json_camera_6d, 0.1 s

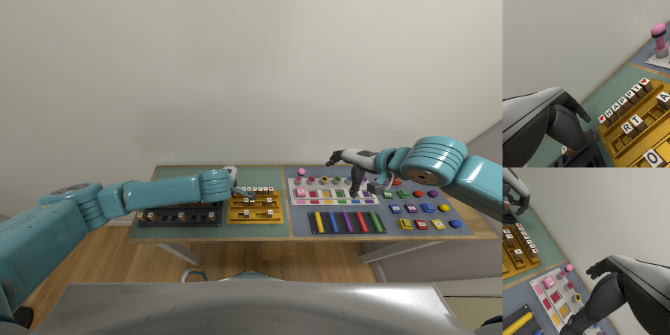R 272 31 508, 0 60 80, -29 -76 58, 96, tips 15 -12 123, 21 106 124, 4 106 125. L -67 75 603, 0 60 80, 1 80 -60, 12, tips 15 -28 124, 15 -66 125, 7 -44 73. Base. Head 0 53. Camera 624, 0 -61 -80
{"right": {"position": [0.272, 0.031, 0.508], "rotation": [-0.956, 0.237, -0.175, -0.294, -0.762, 0.577], "gripper": 0.096, "thumb": [0.015, -0.012, 0.123], "index": [0.021, 0.106, 0.124], "middle": [0.004, 0.106, 0.125]}, "left": {"position": [-0.067, 0.075, 0.603], "rotation": [1.000, -0.007, 0.001, 0.007, 0.798, -0.603], "gripper": 0.012, "thumb": [0.015, -0.028, 0.124], "index": [0.015, -0.066, 0.125], "middle": [0.007, -0.044, 0.073]}, "base": [0.000, 0.000, 0.000], "head": [0.001, 0.920]}

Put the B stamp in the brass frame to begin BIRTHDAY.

{"right": {"position": [0.272, 0.031, 0.508], "rotation": [-0.956, 0.238, -0.173, -0.294, -0.762, 0.577], "gripper": 0.096, "thumb": [0.015, -0.012, 0.123], "index": [0.021, 0.106, 0.124], "middle": [0.004, 0.106, 0.125]}, "left": {"position": [-0.121, 0.082, 0.597], "rotation": [1.000, -0.007, 0.004, 0.008, 0.796, -0.605], "gripper": 0.012, "thumb": [0.015, -0.028, 0.124], "index": [0.015, -0.066, 0.125], "middle": [0.007, -0.044, 0.074]}, "base": [0.000, 0.000, 0.000], "head": [0.001, 0.920]}
